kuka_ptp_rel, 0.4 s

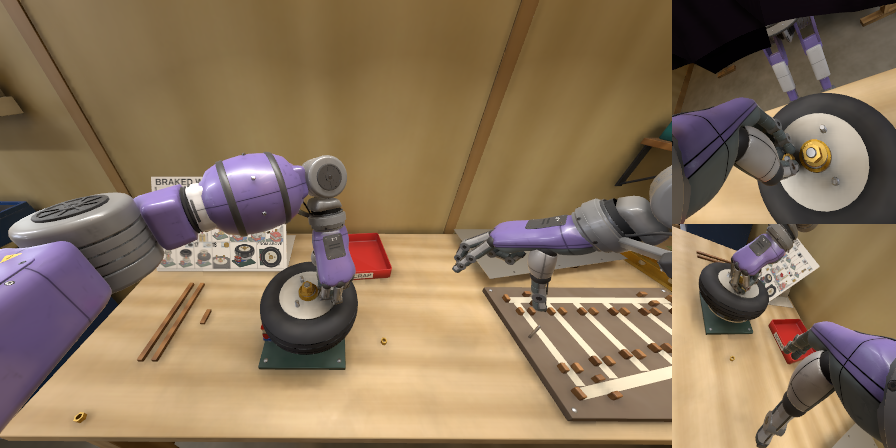R joints 48 64 -2 123 87 -86 -7, 416 -265 1070, 0 0 -100, 70 71 0, 96, tips 15 -12 123, 23 106 124, 6 106 125, -10 40 66. L joints 108 19 -85 82 107 -95 -96, 467 22 996, 25 8 -97, 91 33 26, 9, tips 20 -35 124, 24 -59 125, 6 -60 126, -10 -41 60. Torso joints 455. Base. Head 0 34. Camera 164 0 1360, 83 0 -56, 0 -100 0

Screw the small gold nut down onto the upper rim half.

R: PTP_REL {A1 0.05, A2 0.05, A3 0.07, A4 0.05, A5 0.07, A6 -0.03, A7 0.04}
L: PTP_REL {A1 0.36, A2 7.82, A3 -0.32, A4 9.81, A5 -5.30, A6 16.67, A7 46.22}
L: GRIP(14.3)
L: SET_index({index_x -0.9, index_y -1.5, index_z -0.1})
L: SET_middle({middle_x 0.0, middle_y -1.5, middle_z 0.0})
